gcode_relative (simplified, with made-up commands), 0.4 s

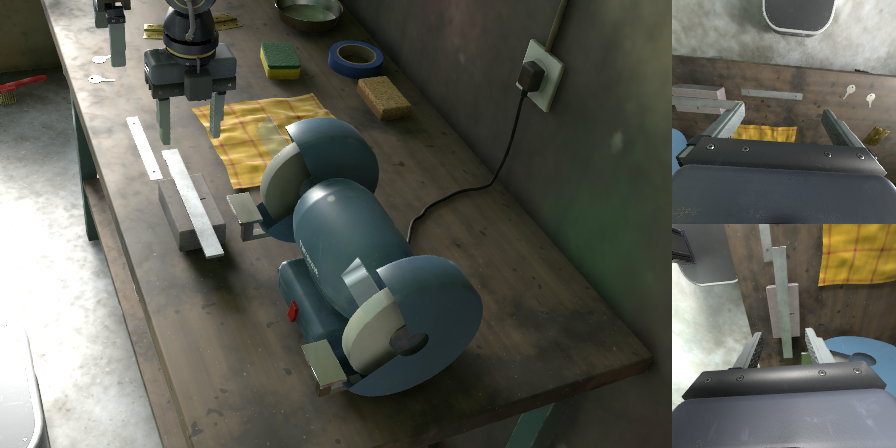R 502 -296 1065, 0 0 -100, 100 0 0, 59. L 440 -69 1091, 0 0 -100, 0 100 0, 110. Camera 256 -1154 1695, 38 65 -66, 91 -40 13

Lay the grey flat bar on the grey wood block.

M2
